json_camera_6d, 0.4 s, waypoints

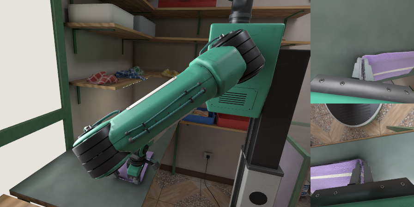R -82 354 797, -5 88 48, -29 45 -85, 7. L -188 339 825, 27 83 48, 28 -55 79, 5. Base. Camera 1387, 5 -96 -28
{"right": {"position": [-0.082, 0.354, 0.797], "rotation": [0.957, 0.176, -0.232, -0.288, 0.446, -0.847], "gripper": 0.007}, "left": {"position": [-0.188, 0.339, 0.825], "rotation": [-0.921, 0.080, 0.381, 0.278, -0.549, 0.788], "gripper": 0.005}, "base": [0.000, 0.000, 0.000]}

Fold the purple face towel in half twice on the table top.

{"right": {"position": [-0.082, 0.354, 0.800], "rotation": [0.957, 0.168, -0.235, -0.287, 0.442, -0.850], "gripper": 0.005}, "left": {"position": [-0.188, 0.336, 0.825], "rotation": [-0.924, 0.075, 0.375, 0.281, -0.530, 0.800], "gripper": 0.005}, "base": [0.000, 0.000, 0.000]}
